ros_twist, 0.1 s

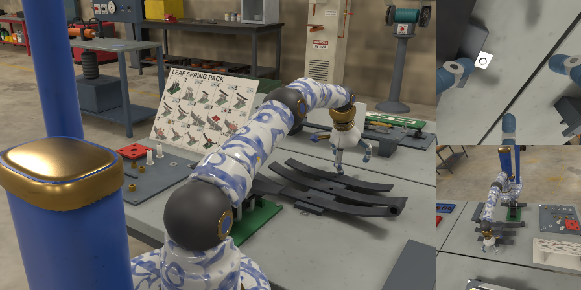R 804 16 908, 39 -1 -92, 92 0 39, 90, tips 0 -49 146, 48 28 146, -47 28 147. Base. Camera -364 -373 1441, 73 57 -38, 61 -79 -2

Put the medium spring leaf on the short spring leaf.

twist: {linear: {x: -0.035, y: 0.001, z: 0.002}, angular: {x: 0.00, y: 0.00, z: 0.00}}
gripper: {position: 0.095}
thumb: {thumb_x: 0.000, thumb_y: -0.015, thumb_z: 0.005}
index: {index_x: 0.000, index_y: 0.000, index_z: 0.000}
middle: {middle_x: 0.000, middle_y: 0.000, middle_z: 0.000}
cmd_vel: {linear: {x: 0.000, y: 0.000}, angular: {z: 0.00}}
